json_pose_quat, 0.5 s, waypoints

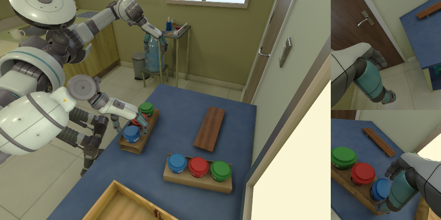R 556 -393 102, 2 1 -100, 100 -6 1, 81, tips 22 7 153, 30 108 154, 6 108 155. L 619 225 166, 0 1 -100, -99 16 0, 80, tips 21 -7 153, 30 -108 155, 6 -108 154. Camera 725 -859 631, -4 74 -67, 100 3 -3
{"right": {"position": [0.556, -0.393, 0.102], "rotation": [0.002, 0.728, 0.686, 0.009], "gripper": 0.081, "thumb": [0.022, 0.007, 0.153], "index": [0.030, 0.108, 0.154], "middle": [0.006, 0.108, 0.155]}, "left": {"position": [0.619, 0.225, 0.166], "rotation": [0.003, -0.649, 0.761, 0.001], "gripper": 0.080, "thumb": [0.021, -0.007, 0.153], "index": [0.030, -0.108, 0.155], "middle": [0.006, -0.108, 0.154]}}

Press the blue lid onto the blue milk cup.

{"right": {"position": [0.557, -0.392, 0.165], "gripper": 0.080, "thumb": [0.022, 0.008, 0.153], "index": [0.029, 0.108, 0.154]}, "left": {"gripper": 0.081}}
